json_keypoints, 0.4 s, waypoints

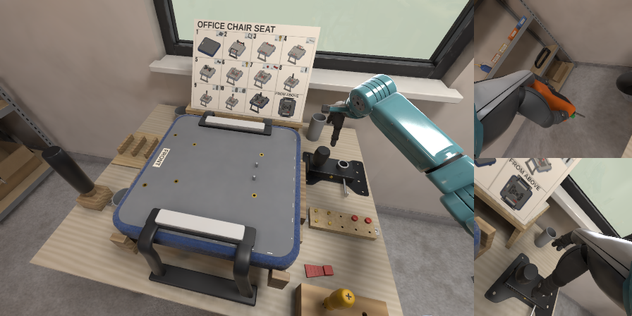R 619 -394 200, 0 -1 -100, 92 -38 0, 96, tips 15 -10 124, 24 103 125, 6 103 125. L 583 599 300, -2 5 -100, -67 -74 -2, 35, tips 21 -21 124, 23 -71 125, 6 -69 124. Base. Camera 152 -11 644, 66 -9 -75, -14 -99 0
{"right": {"points": [619.2, -392.9, 319.8, 565.1, -371.6, 199.9, 672.3, -415.8, 199.7], "thumb": [15.3, -9.6, 123.7], "index": [24.0, 103.1, 125.2], "middle": [6.2, 102.9, 125.2]}, "left": {"points": [584.9, 592.8, 419.9, 564.2, 578.3, 299.5, 601.0, 618.8, 300.7], "thumb": [21.5, -20.5, 124.0], "index": [22.6, -71.4, 125.3], "middle": [6.2, -69.1, 124.5]}, "base": [0.0, 0.0, 0.000]}

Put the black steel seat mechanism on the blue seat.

{"right": {"points": [601.6, -435.6, 259.8, 548.8, -412.6, 139.6, 655.5, -458.1, 140.0], "thumb": [15.4, -10.2, 123.1], "index": [24.0, 103.1, 125.5], "middle": [6.1, 103.1, 125.1]}, "left": {"points": [584.8, 592.6, 420.9, 569.1, 583.7, 300.6, 595.9, 613.2, 301.5], "thumb": [22.4, -62.5, 106.0], "index": [20.8, -47.4, 117.6], "middle": [5.5, -49.3, 114.8]}}
